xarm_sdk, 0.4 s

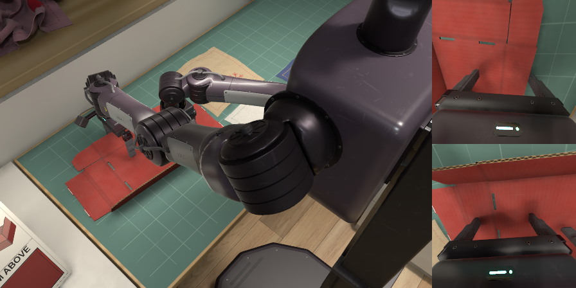R 506 -6 15, 1 0 -100, 11 99 0, 110. L 610 116 21, -12 2 -99, 99 -11 -12, 110. Base. Camera -75 503 979, 39 -47 -79, -74 -67 3
right.set_servo_cartesian([506.4, -6.2, 14.6, 179.9, 0.7, 173.7])
right.set_gripper_position(850)
left.set_servo_cartesian([609.6, 116.3, 21.1, -173.0, -0.1, 83.6])
left.set_gripper_position(850)
base.move(0.0, 0.0, 0.0)

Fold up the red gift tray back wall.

right.set_servo_cartesian([499.9, -7.4, -7.0, 179.6, -0.2, 173.4])
left.set_servo_cartesian([602.5, 118.3, 31.8, -170.2, -0.1, 83.6])
base.move(0.0, -0.1, 0.0)
